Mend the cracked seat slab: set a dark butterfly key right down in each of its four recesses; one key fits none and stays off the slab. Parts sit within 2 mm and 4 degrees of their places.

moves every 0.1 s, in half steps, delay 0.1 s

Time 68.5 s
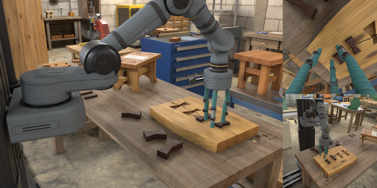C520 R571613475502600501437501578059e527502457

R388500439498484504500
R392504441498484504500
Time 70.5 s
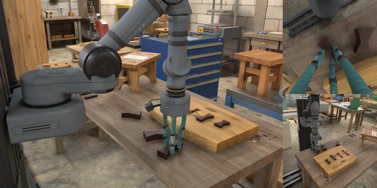C520 R533628453501600500423500564035e523496448

hold
hold
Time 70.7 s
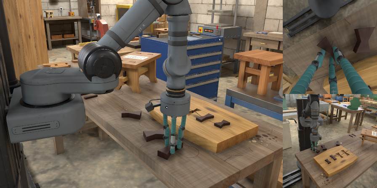C520 R533628453501600500423500564034e523496448

hold
R501480502
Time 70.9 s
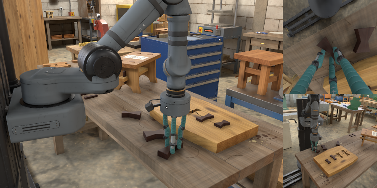C520 R533628453501600500423500564033e523496448

R502458509
R508438534500504500500
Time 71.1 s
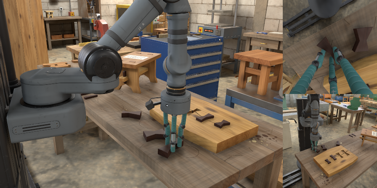C520 R533625453501600501423500564033e522495448

R515432561500506500500
R525444588498508501500
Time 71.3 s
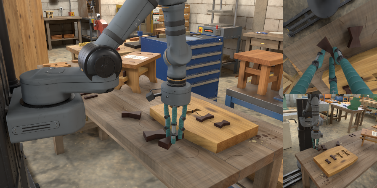C520 R534618458501600501424500565033e516490448

R530462605498510501500
R531482613500512500500
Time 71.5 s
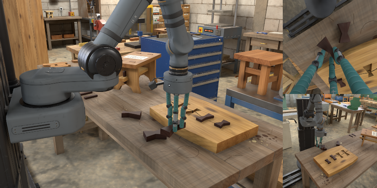C520 R537612468500600500426500568033e512487452

R531496613502512499500
R531500613502510499500
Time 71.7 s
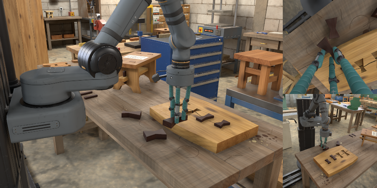C520 R540611480500600500430500571033e511488459

R531500613502510499500
R530500615500510497500
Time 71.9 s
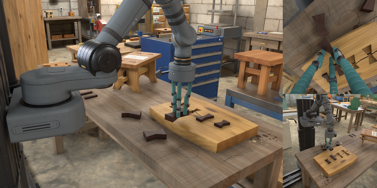C520 R543611493500600500432500574033e512492467

R530500615500512497500
R531500613503512498500
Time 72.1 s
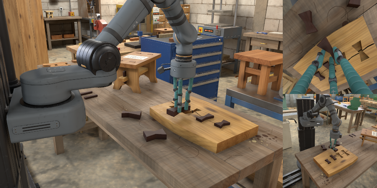C520 R546611505500600499436500576033e512496475

R532502611503510498500
R531504606503510498500
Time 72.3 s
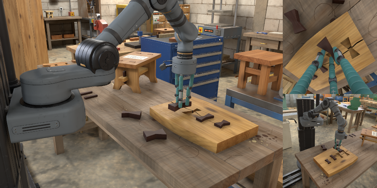C520 R549611517500600500439500579033e513502483

R528508599500510497500
R521510569500506497500
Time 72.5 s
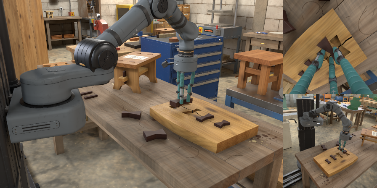C520 R552611528500600500442500582033e514509490

R514510539503502498500
R509504516
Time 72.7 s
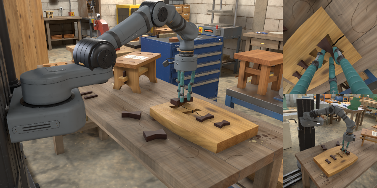C520 R553613535500600499444501583033e514516496

hold
hold
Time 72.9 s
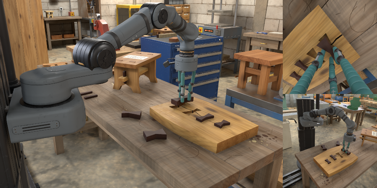C520 R554613536500600500444500583033e515518497

hold
hold
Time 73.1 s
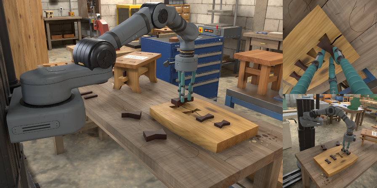C520 R554613536501600501444500583033e515518496

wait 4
R498502501
R496506501500502500500
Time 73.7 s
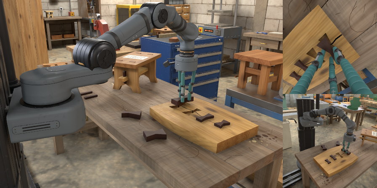C520 R554613536501600501444500583033e515518496

R493508500
R492508499
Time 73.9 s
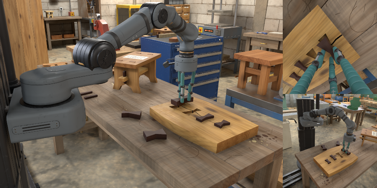C520 R554614536501600501444500583033e515518497

R492508499
R492508499500502497500
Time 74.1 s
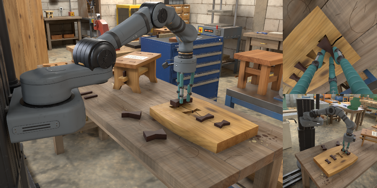C520 R552615536501600501444500583033e514518497

R494508499
R497510500
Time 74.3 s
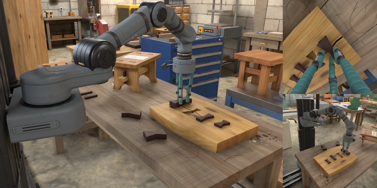C520 R552616536502600501445500584033e514517497

R499512498
R500512500
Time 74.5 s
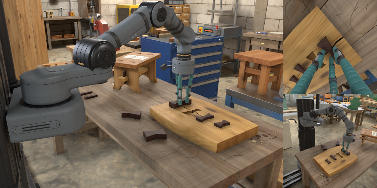C520 R551617536502600501445500584033e514517497

R500510500
R500510500
